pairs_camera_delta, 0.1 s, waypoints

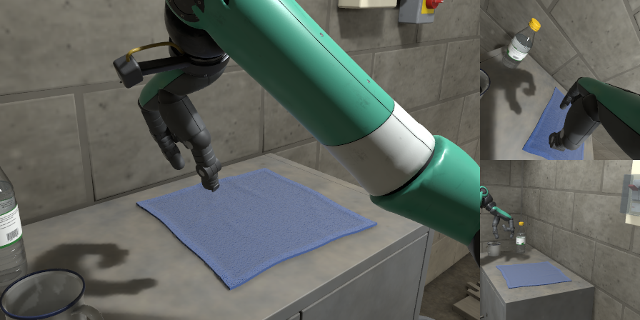R -65 8 609, 22 84 50, -59 -29 75, 41, tips 22 15 153, 22 99 155, 8 55 93. Camera 400, 1 -94 -35

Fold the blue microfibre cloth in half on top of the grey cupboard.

position x=+6 y=+10 z=+7 rotation rx=+1.9 ry=+1.5 rz=-2.0 grip=-8 thumb thumb_x=+0 thumb_y=+6 thumb_z=+0 index index_x=+0 index_y=-8 index_z=+0 middle middle_x=+0 middle_y=+0 middle_z=+0
